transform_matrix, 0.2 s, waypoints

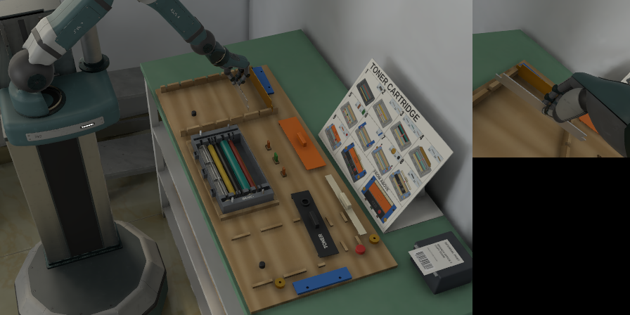R -35 605 92, -10 1 -99, 1 100 1, 0, tips 16 42 123, 26 52 124, 7 52 125. Base. Camera 1509 43 1386, -66 24 -71, 34 94 0
matrix: -0.995 0.007 -0.100 -0.035 0.006 1.000 0.008 0.605 0.100 0.008 -0.995 0.092; gripper: 0.000; thumb: 0.016 0.042 0.123; index: 0.026 0.052 0.124; middle: 0.007 0.052 0.125
base: 0.000 0.000 0.000

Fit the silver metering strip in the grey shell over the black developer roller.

matrix: -0.995 0.007 -0.099 -0.026 0.004 0.999 0.036 0.556 0.099 0.035 -0.994 0.096; thumb: 0.021 0.078 0.101; index: 0.019 0.035 0.115; middle: 0.004 0.034 0.112
